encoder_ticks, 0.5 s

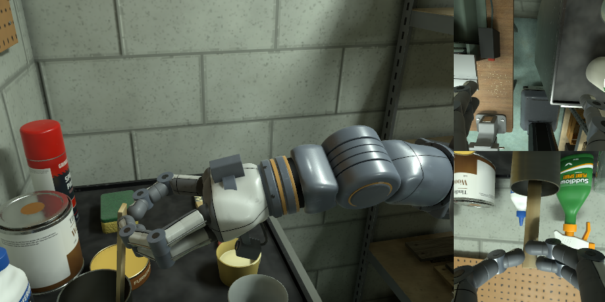R joints -8 106 158 -28 -33 -68, 836 -126 1159, 97 -13 -23, 11 99 -10, 6, tips 0 -14 130, 12 4 129, -12 15 132. L joints 0 114 275 0 -114 90, 684 170 1094, 0 0 -100, 0 -100 0, 126, tips 0 75 145, 12 -74 147, -12 -74 147. Torso joints 542. Camera 798 223 1396, -18 -89 -42, -98 20 -1
1959,3259,158,1727,1671,1273,6,0,-14,130,12,4,129,-12,15,132,2048,3350,275,2047,746,3072,126,0,75,145,12,-74,147,-12,-74,147,542

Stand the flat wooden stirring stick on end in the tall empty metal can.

1959,3253,156,1722,1675,1278,0,0,-10,128,12,4,129,-12,9,129,2048,3350,275,2047,746,3072,126,0,75,145,12,-74,147,-12,-74,147,542
